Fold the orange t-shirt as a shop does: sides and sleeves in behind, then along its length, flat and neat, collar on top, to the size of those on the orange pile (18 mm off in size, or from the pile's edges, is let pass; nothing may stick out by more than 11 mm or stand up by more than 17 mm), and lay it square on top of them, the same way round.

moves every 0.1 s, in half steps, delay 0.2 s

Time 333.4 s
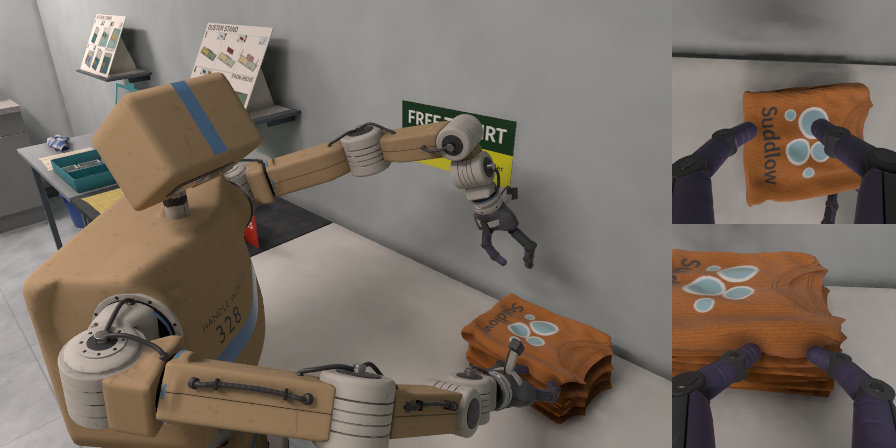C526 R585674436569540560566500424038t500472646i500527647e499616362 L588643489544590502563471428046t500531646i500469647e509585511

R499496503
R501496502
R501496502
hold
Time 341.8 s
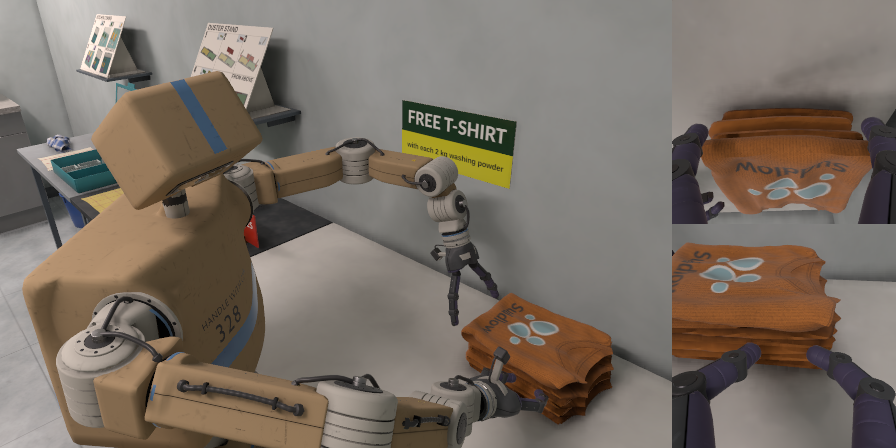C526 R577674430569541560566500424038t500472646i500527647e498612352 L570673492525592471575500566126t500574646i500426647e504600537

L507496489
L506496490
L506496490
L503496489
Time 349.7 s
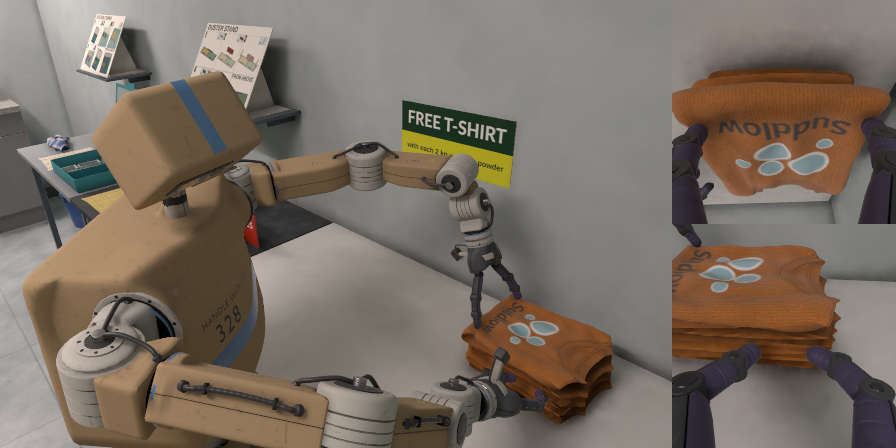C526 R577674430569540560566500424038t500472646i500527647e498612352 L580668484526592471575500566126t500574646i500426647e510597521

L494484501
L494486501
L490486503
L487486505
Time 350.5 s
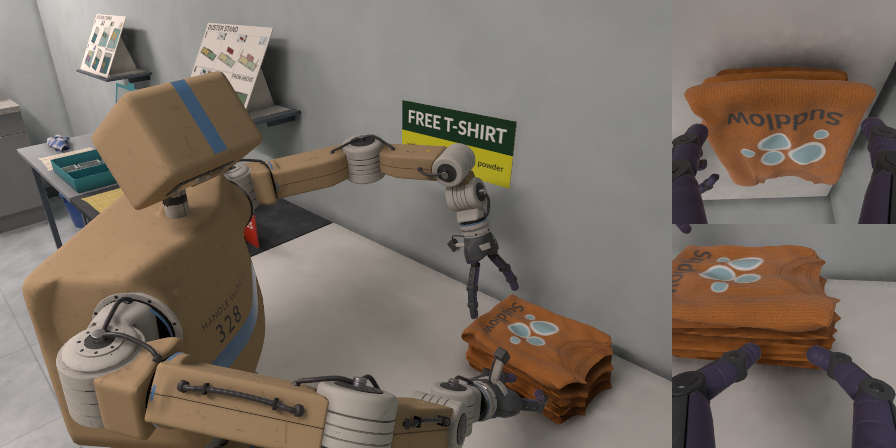C526 R577674430569540560566500424038t500472646i500527647e498612352 L577663486526592471575500566126t500574646i500426647e509595525

L474490522
L474490522
L474490520
L476492519
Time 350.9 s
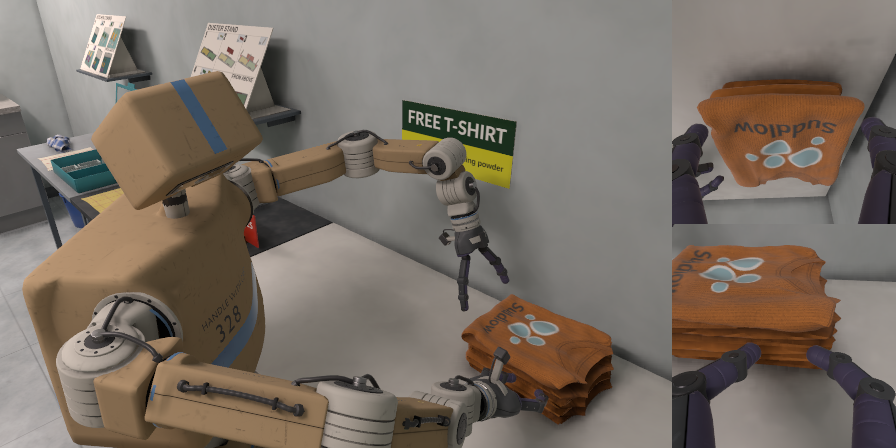C526 R577674430569540560566500424038t500472646i500527647e498612352 L573662490526592471575500566126t500574646i500426647e506594532

hold
L492496502
hold
hold
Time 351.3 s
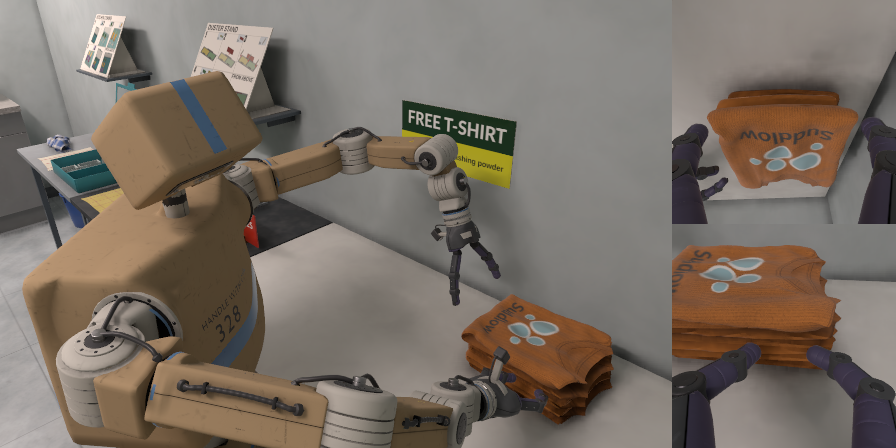C526 R577674430569541560566500424038t500472646i500527647e498612352 L570661494526592471575500566126t500574646i500426647e504594538

R495488499t500494500i500506500
R493480500498500501500t500482500i500518500
R493476500t500471500i500529500
R493472500498500501500t500475500i500526500
R491468501499500503500
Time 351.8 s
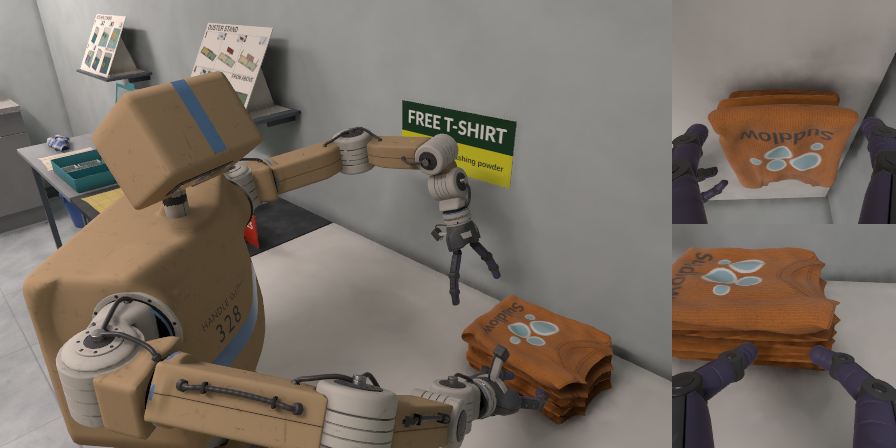C526 R577672430569541560566500425049t500466646i500532647e498611352 L570661494525592471575500566126t500574646i500426647e504594538

R492466502498500504500
R491464505498500504500
R492460507498500504500
R492456507496500505500
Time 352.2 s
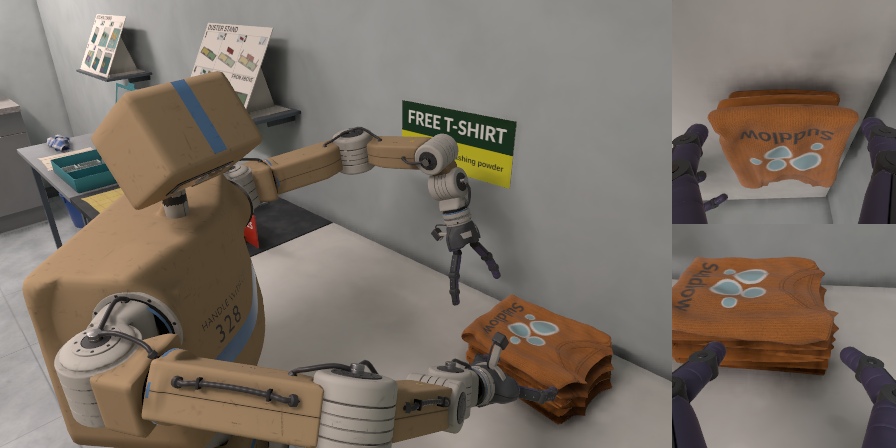C526 R576667430568543559565500424099t500442646i500557647e499605351 L570661494525592471575500566126t500574646i500426647e504594538

R492454509494500506500
R493454511494500506500
R495450515494500506500
R496448516493500508500
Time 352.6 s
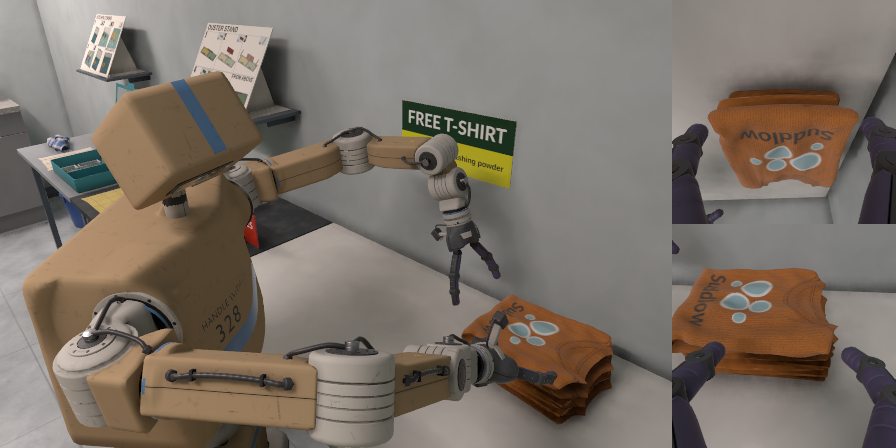C526 R575659432567547558565500424100t500441646i500558647e499597351 L570661494525592471575500566126t500574646i500426647e504594538

R495446519492500509500
R498446520490500510500
R498444524490500510500
R499446522490500510500
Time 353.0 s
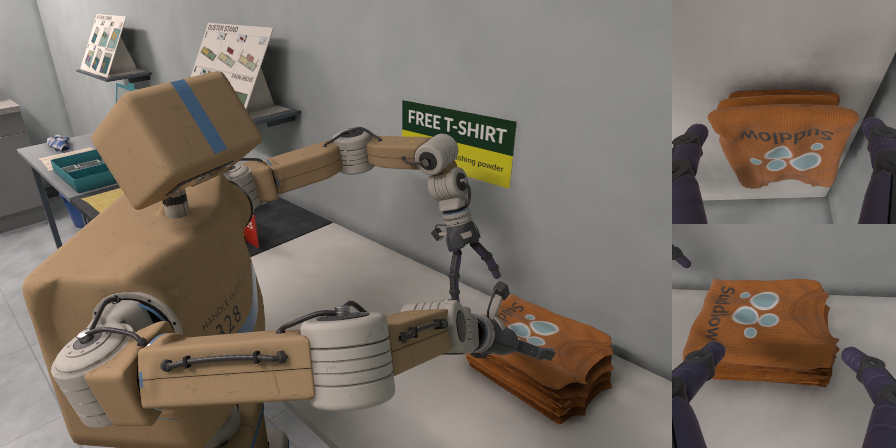C526 R574649436564553555565500424100t500441646i500558647e498589355 L570661494525592471575500566126t500574646i500426647e504594538

R499444522491500512500
R499448522491500512500
R498450524490500510500
R498456520492500509500
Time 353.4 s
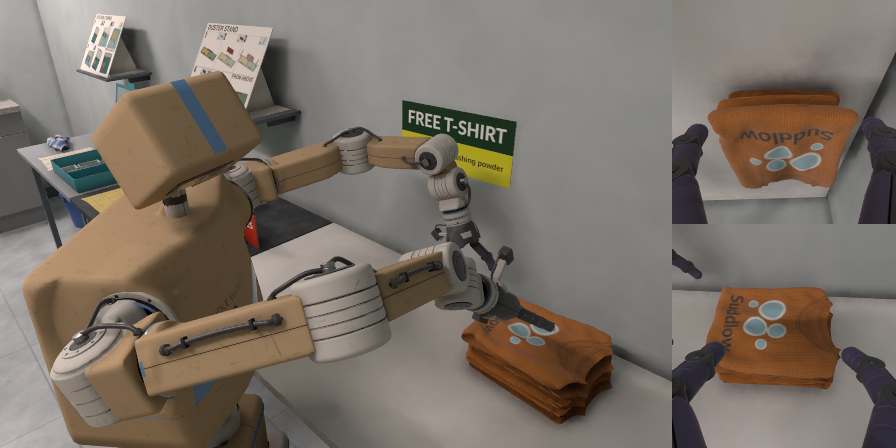C526 R574638441559562552566500425100t500441646i500558647e496580363 L570661494525592471575500566126t500574646i500426647e504594538

R498460517493500508500
R499474510496500505500
hold
hold
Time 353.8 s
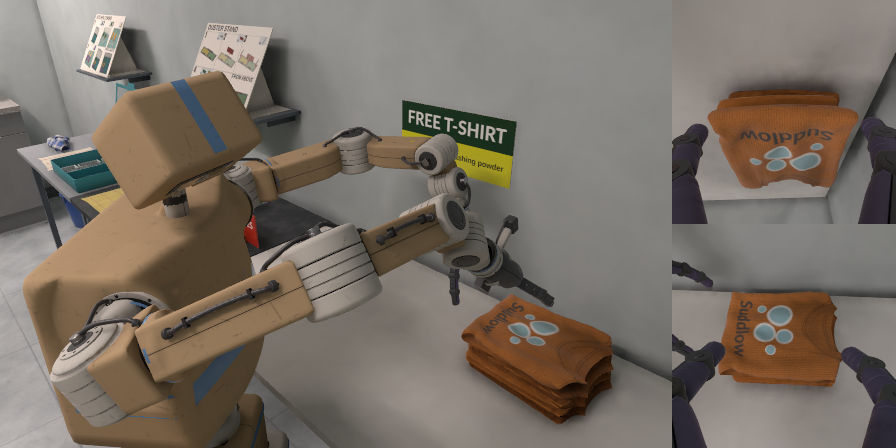C526 R574629446554569548566500425100t500441646i500558647e494575373 L570661494525592471575500566126t500574646i500426647e504594538

hold
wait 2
R495498496
hold
R495496496
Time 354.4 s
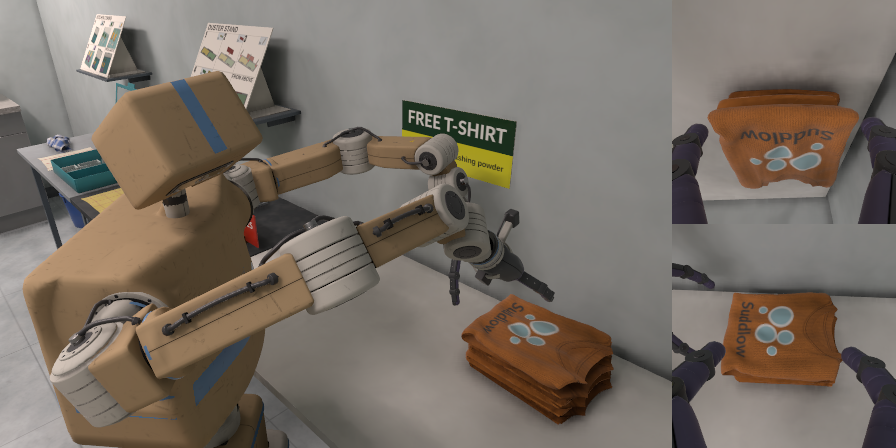C526 R574629446554570547566500425100t500441646i500558647e494574375 L570661494525592471575500566126t500574646i500426647e504594538

hold
hold
L497502499t500495500i500506500
L498510501t500487500i500512500
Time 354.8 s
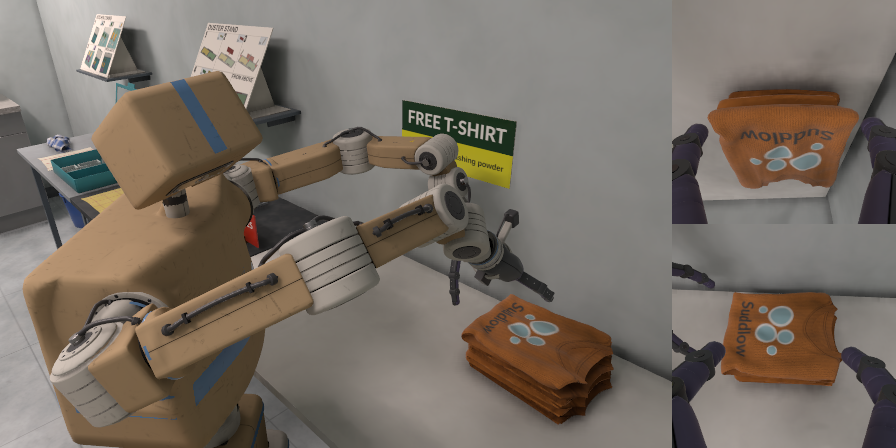C526 R574628446554570547566500425100t500441646i500558647e494574375 L570661494525592471575500566126t500574646i500426647e504594538

L501512502i500512500
L501512502t500490500i500511500e504502495
L499512498t500493500i500511500
L499512498t500495500i500511500
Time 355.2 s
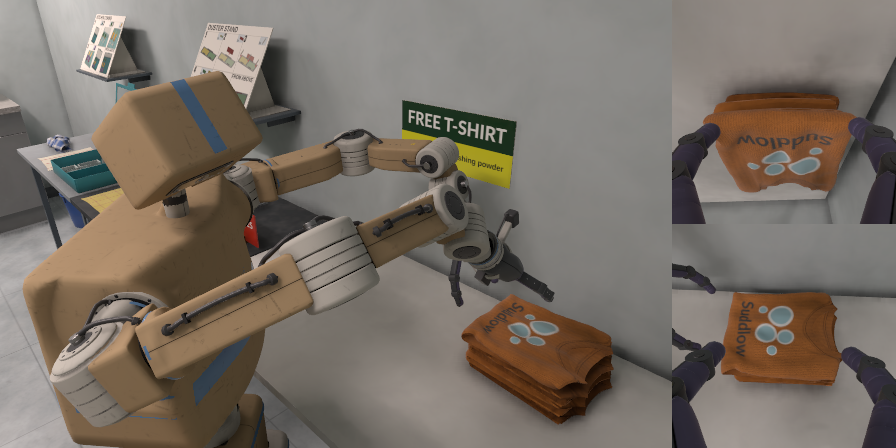C526 R574629446554570547566500425100t500441646i500558647e494574375 L570663494525592471575500566108t500562646i500438647e504595538

L500510500t500495500i500511500
L500510500t500494500i500504500
L500512500t500493500i500504500
R496498498 L500512500t500492500i500504500
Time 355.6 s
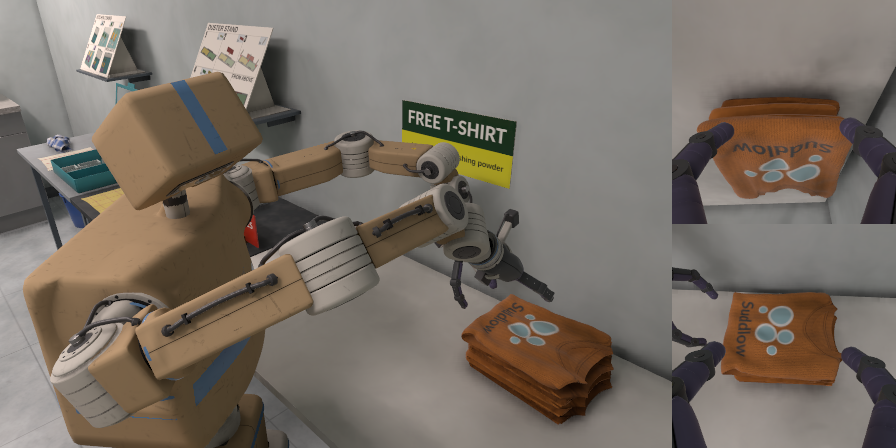C526 R574628446554570547566500425100t500441646i500558647e494574375 L571666495525592471575500566089t500555646i500450647e504596537

L500510500t500501500i500507500
L501510497t500491500i500522498
L501510497t500499500i500501500
L502510499t500497500i500496500
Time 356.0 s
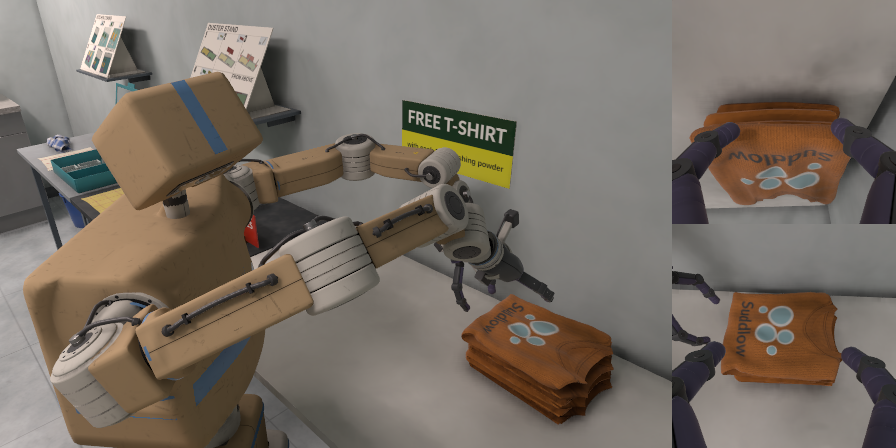C526 R574629446554570547566500425100t500441646i500558647e494574375 L572669495525592471575500566078t500550646i500455647e504597537

L502510499
L502508496
L504506495
L503506494
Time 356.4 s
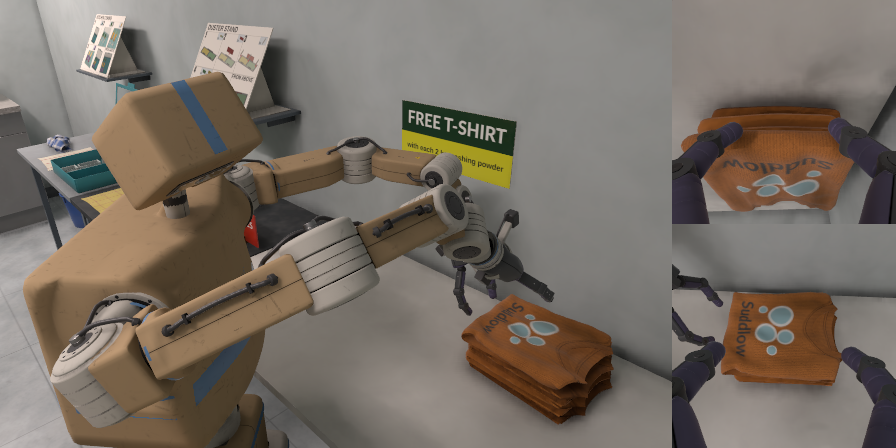C526 R574629446554570547566500425100t500441646i500558647e494574375 L573672495525592471575500566074t500546646i500456647e505599536

L502504492
L502500492
L504498491
L504496491
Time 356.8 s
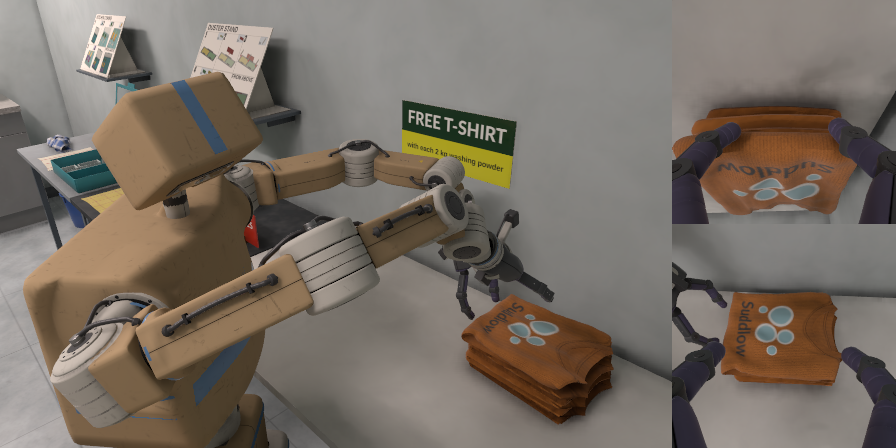C526 R574629446554570547566500425100t500441646i500558647e494574375 L574674494525592471575500566075t500546646i500455647e506600534

L503496489
L504496491
L504498491
L502498492
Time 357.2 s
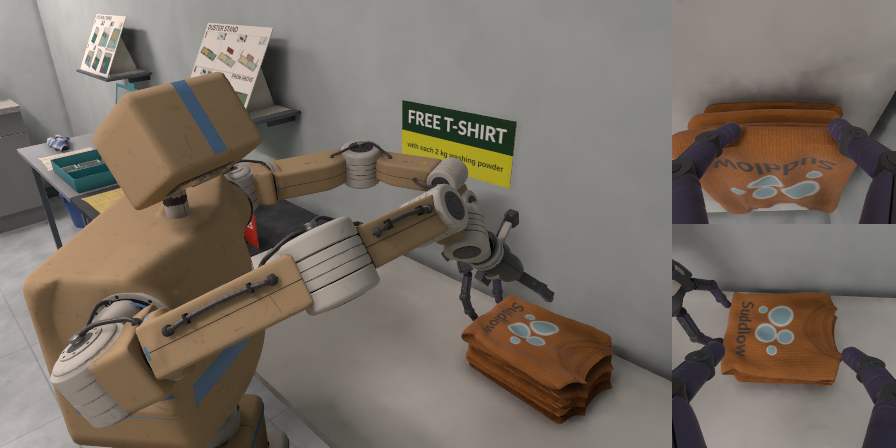C526 R574629446554570547566500425100t500441646i500558647e494574375 L576674492525592471575500566075t500546646i500455647e507600531

L501496490
L499496491
L500496493
L501498495
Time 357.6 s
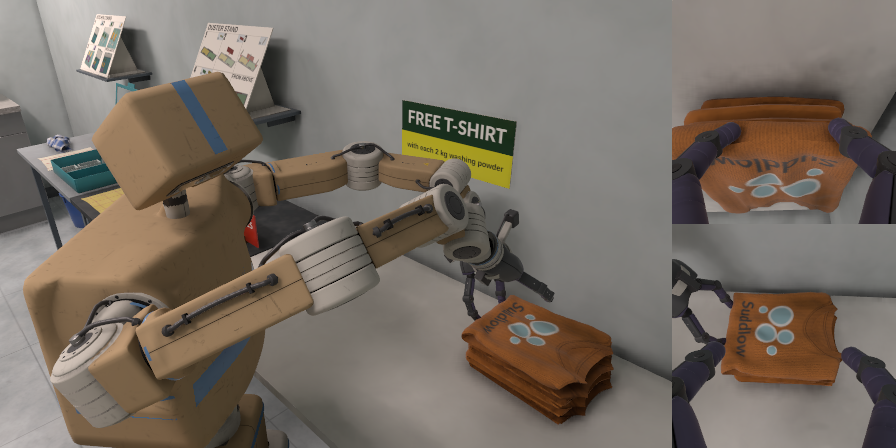C526 R574629446554570547566500425100t500441646i500558647e494574375 L577674490525592471575500566075t500546646i500455647e508600528

L500496493
L500496493
L500496493
L499496494
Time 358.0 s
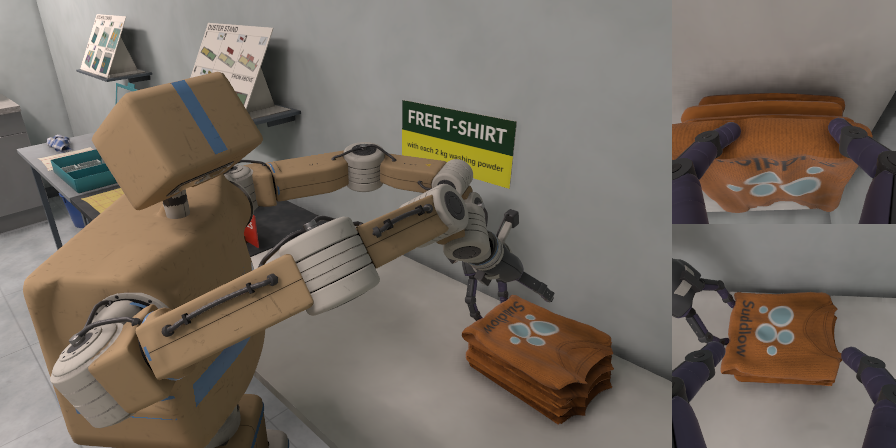C526 R574629446554570547566500425100t500441646i500558647e494574375 L578674489525592471575500566075t500546646i500455647e509600526

L499496494
hold
hold
L496498498
